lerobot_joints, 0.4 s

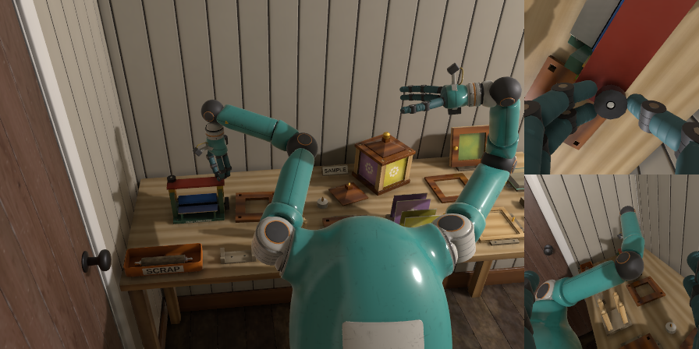R joints 118 66 12 113 118 -85 125, 311 -123 1294, 22 96 -19, 96 -25 -16, 126, tips 0 -75 146, 12 74 147, -12 74 147. L joints 143 8 93 93 -106 -103 142, 507 406 944, 1 0 -100, 82 58 1, 25, tips 0 22 145, 12 -21 146, -12 -20 147. Torso joints 299. Base. Camera -822 247 1878, 81 1 -58, -1 -100 -3
{"right_j1.pos": 117.5, "right_j2.pos": 66.4, "right_j3.pos": 11.9, "right_j4.pos": 113.4, "right_j5.pos": 117.9, "right_j6.pos": -84.7, "right_j7.pos": 125.0, "right_grip.pos": 100, "right_thumb_x.pos": 0.0, "right_thumb_y.pos": -74.9, "right_thumb_z.pos": 145.6, "right_index_x.pos": 11.5, "right_index_y.pos": 73.6, "right_index_z.pos": 146.7, "right_middle_x.pos": -11.5, "right_middle_y.pos": 73.6, "right_middle_z.pos": 146.7, "left_j1.pos": 142.9, "left_j2.pos": 8.4, "left_j3.pos": 93.4, "left_j4.pos": 92.9, "left_j5.pos": -106.3, "left_j6.pos": -102.8, "left_j7.pos": 141.6, "left_grip.pos": 20, "left_thumb_x.pos": 0.0, "left_thumb_y.pos": 21.7, "left_thumb_z.pos": 145.3, "left_index_x.pos": 11.5, "left_index_y.pos": -20.8, "left_index_z.pos": 146.1, "left_middle_x.pos": -11.5, "left_middle_y.pos": -20.3, "left_middle_z.pos": 146.7, "t1.pos": 299.5, "forward.pos": 0.0, "left.pos": 0.0, "turn_left.pos": 0.0}

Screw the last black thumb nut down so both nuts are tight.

{"right_j1.pos": 117.7, "right_j2.pos": 66.4, "right_j3.pos": 11.8, "right_j4.pos": 113.3, "right_j5.pos": 117.9, "right_j6.pos": -84.7, "right_j7.pos": 125.0, "right_grip.pos": 100, "right_thumb_x.pos": 0.0, "right_thumb_y.pos": -74.9, "right_thumb_z.pos": 145.6, "right_index_x.pos": 11.5, "right_index_y.pos": 73.6, "right_index_z.pos": 146.8, "right_middle_x.pos": -11.5, "right_middle_y.pos": 73.6, "right_middle_z.pos": 146.8, "left_j1.pos": 145.2, "left_j2.pos": 8.4, "left_j3.pos": 96.0, "left_j4.pos": 92.9, "left_j5.pos": -108.3, "left_j6.pos": -100.3, "left_j7.pos": 109.5, "left_grip.pos": 5, "left_thumb_x.pos": 0.0, "left_thumb_y.pos": 11.1, "left_thumb_z.pos": 141.5, "left_index_x.pos": 11.5, "left_index_y.pos": -12.8, "left_index_z.pos": 144.2, "left_middle_x.pos": -11.5, "left_middle_y.pos": -11.6, "left_middle_z.pos": 144.0, "t1.pos": 298.8, "forward.pos": 0.0, "left.pos": 0.0, "turn_left.pos": 0.0}
